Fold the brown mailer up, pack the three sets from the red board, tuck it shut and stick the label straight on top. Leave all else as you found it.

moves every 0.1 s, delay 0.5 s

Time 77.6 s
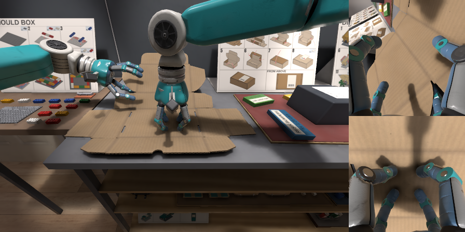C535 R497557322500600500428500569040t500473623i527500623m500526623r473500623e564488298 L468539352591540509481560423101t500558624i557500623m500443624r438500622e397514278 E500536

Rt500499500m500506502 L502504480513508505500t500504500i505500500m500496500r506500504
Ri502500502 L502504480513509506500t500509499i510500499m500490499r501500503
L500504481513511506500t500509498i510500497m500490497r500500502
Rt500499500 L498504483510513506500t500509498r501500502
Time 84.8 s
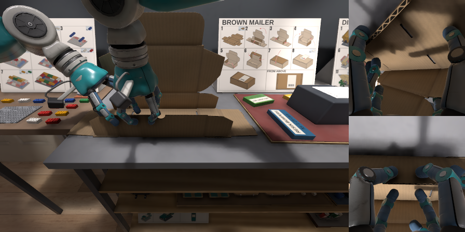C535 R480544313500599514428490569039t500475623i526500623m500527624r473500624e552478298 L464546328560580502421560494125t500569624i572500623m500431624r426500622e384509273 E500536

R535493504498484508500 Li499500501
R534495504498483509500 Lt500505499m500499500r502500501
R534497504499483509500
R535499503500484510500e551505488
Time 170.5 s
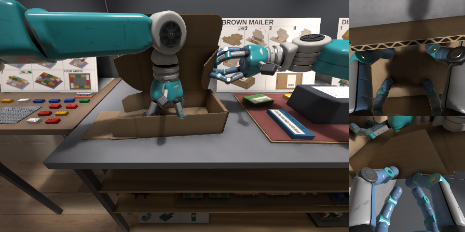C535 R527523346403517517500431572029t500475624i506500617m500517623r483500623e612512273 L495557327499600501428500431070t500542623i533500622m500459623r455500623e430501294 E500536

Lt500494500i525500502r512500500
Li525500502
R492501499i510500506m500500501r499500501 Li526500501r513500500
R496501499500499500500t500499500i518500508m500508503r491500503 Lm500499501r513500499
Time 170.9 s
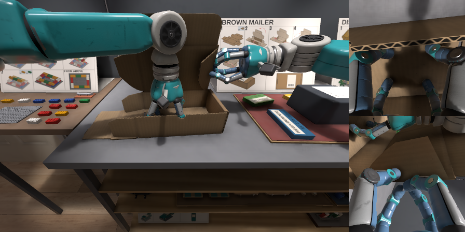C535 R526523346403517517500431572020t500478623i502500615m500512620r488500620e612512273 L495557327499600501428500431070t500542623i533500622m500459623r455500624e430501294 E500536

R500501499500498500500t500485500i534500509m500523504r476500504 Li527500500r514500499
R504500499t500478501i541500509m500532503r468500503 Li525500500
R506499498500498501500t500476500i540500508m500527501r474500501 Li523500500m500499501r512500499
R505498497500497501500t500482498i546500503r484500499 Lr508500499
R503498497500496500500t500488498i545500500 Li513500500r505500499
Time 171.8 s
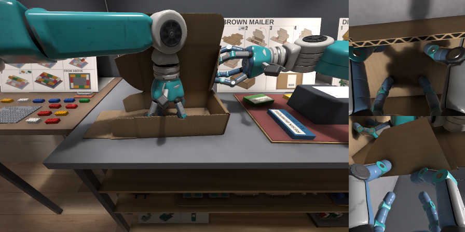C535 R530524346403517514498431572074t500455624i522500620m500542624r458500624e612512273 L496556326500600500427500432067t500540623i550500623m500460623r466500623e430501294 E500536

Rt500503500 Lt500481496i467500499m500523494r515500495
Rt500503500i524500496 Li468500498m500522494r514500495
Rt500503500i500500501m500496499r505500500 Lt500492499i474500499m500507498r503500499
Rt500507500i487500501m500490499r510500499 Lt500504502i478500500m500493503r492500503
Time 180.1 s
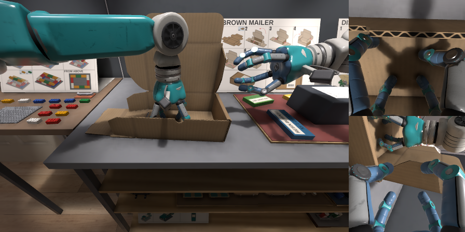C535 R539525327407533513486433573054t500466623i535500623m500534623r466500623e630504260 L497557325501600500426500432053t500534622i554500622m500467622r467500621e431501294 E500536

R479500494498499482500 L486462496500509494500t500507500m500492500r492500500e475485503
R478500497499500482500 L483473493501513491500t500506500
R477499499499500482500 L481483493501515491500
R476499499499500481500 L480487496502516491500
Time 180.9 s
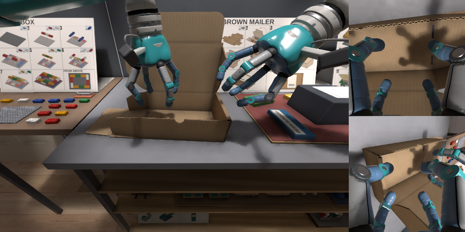C536 R526527313436577503450454573054t500466623i535500623m500534623r466500623e624482276 L488534323512599500415511448080t500547623i548500623m500454623r453500623e415493295 E500536

R486506504499500482500e460485521 L478503503504517494500
R488508506499501482500e459488518 L477505504504516494500
R490511507499501482500 L473510505504516494500
R491515509499500482500 L469517505504515495500
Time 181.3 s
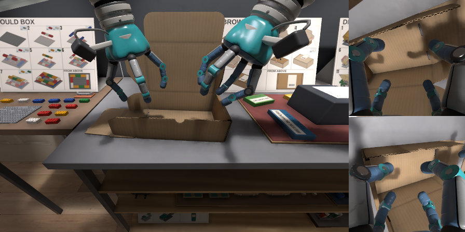C536 R517528313459591502439471574054t500466623i535500623m500534623r466500623e608476289 L479532323523597500407522472081t500548623i548500623m500453623r453500623e403494291 E500536

R495525514499500486500 L467527505502509497500
R499535518499500492500 L469532506501503499500
R502536514500500496500 L481522503
R502530507 L493507501
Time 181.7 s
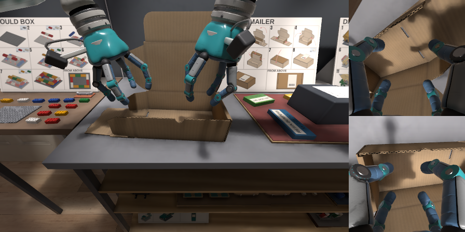C536 R513532316485599501434489575054t500466623i535500623m500534623r466500623e591472297 L469534325532595499405532497081t500548623i548500623m500453623r453500623e392496286 E500536

R501526502
R501524501
R500519501
R500512500
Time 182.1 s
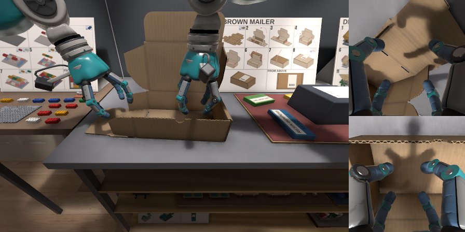C536 R512546323500600499433500575054t500466623i535500623m500534623r466500623e580477299 L457546327534594498406534505081t500548623i548500623m500453623r453500623e385500279 E500536

R501509499e498503500
R501512499m500501501
R501513499r500500501
hold
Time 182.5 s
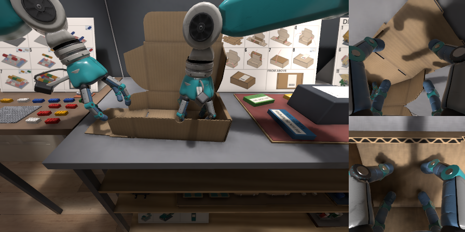C536 R512556324500600500433500574054t500466623i535500623m500534623r466500623e578484298 L457546327534594498406534505081t500548623i548500623m500453623r453500623e385500279 E500536

Rt500502500i497500500m500497500r503500500
Rt500505499i492500499m500492499r508500499
Rt500507499i489500498m500489498r511500498
Rt500508499
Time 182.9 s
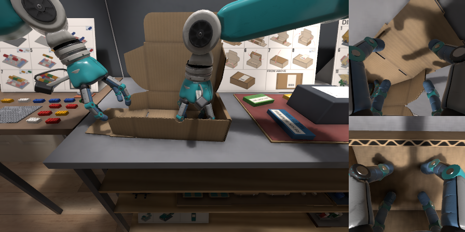C535 R512556324499600501433499574054t500466622i534500622m500533622r466500622e578483299 L457546328534594499406534505081t500548623i548500623m500453623r453500623e385500280 E500536

hold
Rt500505500i499500500m500498500r501500500 L500500502
Rt500503500i503500501m500503501r497500501
Rt500502501i505500502m500505502r495500502
Rt500501501i506500502m500506502r494500502
Ri507500502r493500502
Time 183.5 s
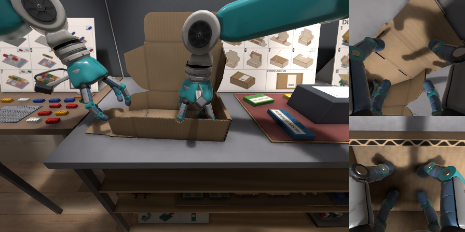C535 R512557324500600500433501574045t500467622i525500621m500526621r475500621e577483299 L457546327534594499406534505081t500548623i548500623m500453623r453500623e385500279 E500536

Rt500500501m500507502 Lt500508500i508500500m500491500r491500500
Lt500517500i516500500m500483500r483500500
Lt500523500i523500500m500476500r476500500
Lt500525495i526500495m500474495r474500495
Lt500523490i526500488m500474488r474500488
Lt500524485i527500483m500473483r473500483
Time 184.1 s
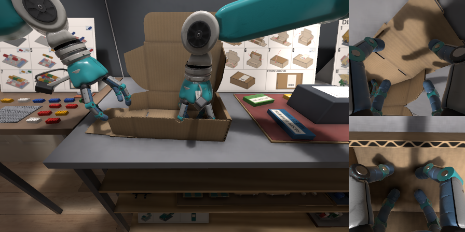C535 R512557324501600499433501574044t500467621i525500621m500525620r475500621e577483299 L457546328534594499406534505082t500548623i548500623m500453623r453500623e386500280 E500536

Lt500523482i526500479m500474479r474500479
Lt500518484
Lm500492491
Rr494500502
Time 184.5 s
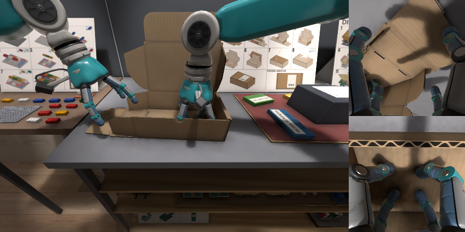C535 R512557324501600500433501574046t500467621i526500621m500526620r474500621e577483299 L457546328534594499406534505126t500576621i575500621m500425622r424500621e386500280 E500536

Ri506500502
Ri507500502m500506502r493500502
L505502502t500500499i502500498m500499499r498500498
R501512500m500507502 L515506503
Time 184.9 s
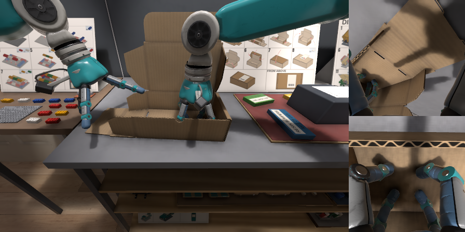C535 R512557324501600500433501574046t500467621i526500621m500526621r474500621e577483299 L457546328534594499406534505126t500600604i603500602m500399603r398500603e386500280 E500536

R501513500t500500501r493500502 L521508502
R501514500 L521507501
L515505501t500503497r499500499
L507502501
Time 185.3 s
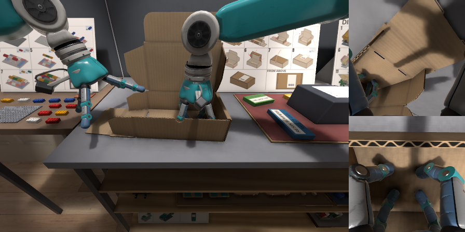C535 R512557324501600500433501574046t500467622i526500621m500527621r474500621e577483299 L458546328534594499406534505126t500604600i602500602m500397601r398500603e386500280 E500536

L502500501
hold
hold
L500498501499500499500t500497503i500500501m500500501r501500501
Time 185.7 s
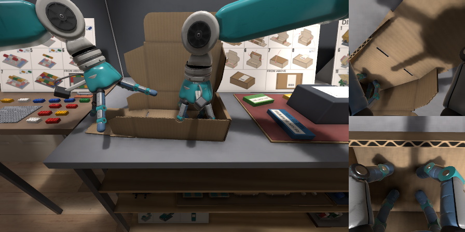C535 R512557324501600500433501574046t500467621i526500621m500527621r474500621e577483299 L466549328534594498406534505126t500602603i604500601m500397601r397500601e392503283 E500536

L499497502499500498500t500496504i495500506m500505506r506500506
L499497502500500497500t500499501i497500503m500503503r503500503
L499497502500500497500t500493505i491500508m500510508r506500505
L499497501500500497500i492500506m500508506r505500503
L499497502500500497500t500496502i496500502m500504502r503500501
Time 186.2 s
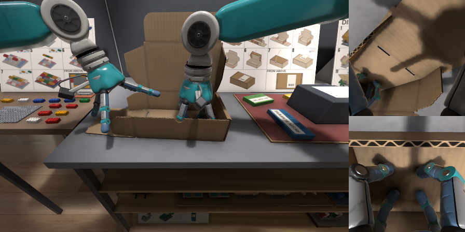C535 R512557324501600500433501574046t500467621i526500621m500527621r474500621e577483299 L466549328534594498406534505126t500604601i604500601m500397601r396500601e392503283 E500536

L499497502t500498499i501500498m500499497
L499498502499500498500t500494504i503500496m500497496r498500497
L499498501499500497500t500492506i508500493r486500486
L499498501500500497500t500491507i514500486m500485486
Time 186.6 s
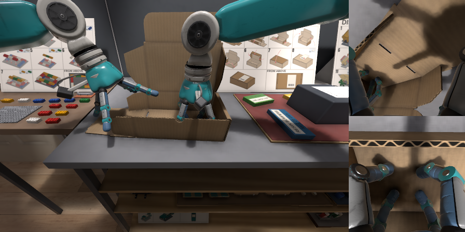C535 R512557324501600500433501574046t500467621i526500621m500527621r474500621e577483299 L466548328538593498407538505126t500598607i597500608m500403608r404500609e391503282 E500536

L500497502500500497500t500496502i510500490m500488489r491500491
L500497502500500497500t500491504i499500501m500499499r503500503
L499498502500500497500t500496502i504500496m500500499r498500497
L499499501499500497500t500491506i495500503m500509506r505500504
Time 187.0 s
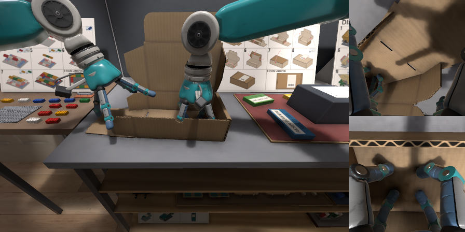C535 R512557324501600500433501574046t500467621i527500621m500527621r474500621e577483299 L466547329541591498409541505126t500590612i590500613m500410614r409500613e390503281 E500536

L500499501499500497500i494500503m500510506r505500503
L500500502t500492504i490500506m500512509r504500502
L500500502500500498500t500493501i489500507m500512508r500500498
L500500502500500497500i488500508m500512508
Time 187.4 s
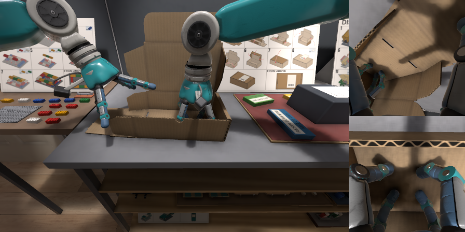C535 R512557324501600500433501574046t500467621i527500621m500527621r474500621e577483299 L466546329545589498411545505126t500580618i597500608m500402607r402500607e389504280 E500536

L500500501500500497500t500498500i488500508m500514507r501500499
L501500501499500497500t500501500i489500507m500512505r508500505
L501500501499500497500t500501500i489500505m500511503r511500508
L500501502500500497500t500498500i489500503m500512501
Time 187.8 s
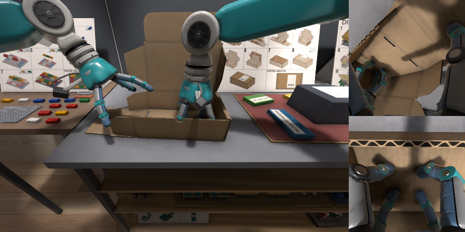C535 R512557324501600500433501574046t500467621i527500621m500527621r474500621e577483299 L466546329548587498413548505126t500572623i590500612m500413615r409500613e388505279 E500536

L500501502500500498500t500496500i490500502m500513501r513500508
L500500502500500498500i499500501m500512500r515500506
L501500502500500497500m500511500r515500504
L501501502500500497500t500494500m500511500r512500501
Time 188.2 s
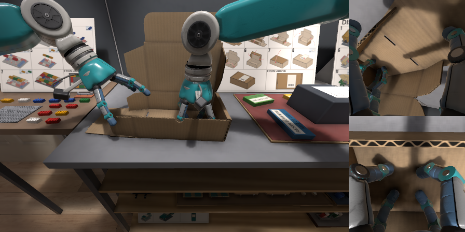C535 R512557324501600500433501574046t500467621i527500621m500527621r474500621e577483299 L466545329552585497415553504126t500569623i576500621m500428622r413500614e388506278 E500536

Lt500492500m500504500r511500500
Lt500492500m500504500r511500500
Lt500494500r498500500
Lt500494500
